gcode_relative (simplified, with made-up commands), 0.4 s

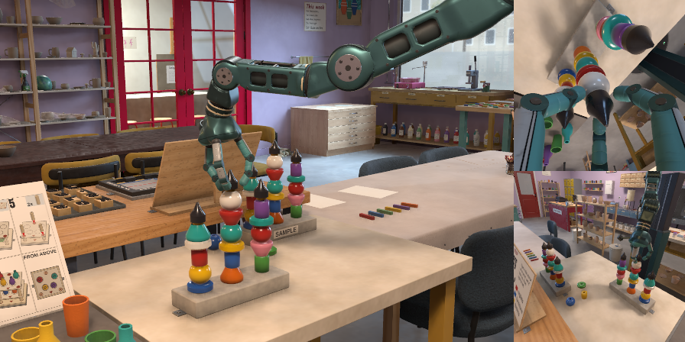R 500 397 270, -24 -10 -97, -90 -36 26, 41, tips 0 -29 153, 25 15 152, -25 14 152. Base. Camera -710 928 549, 88 -44 -19, -45 -90 -1

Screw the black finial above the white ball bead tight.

G91 G1 X0.4 Y-0.1 Z-0.3 A0.0 B0.0 C-5.0 S24.4
M100 (thumb) 0.0 11.3 0.0
M100 (index) -8.6 -4.7 0.1
M100 (middle) 7.9 -4.8 0.1
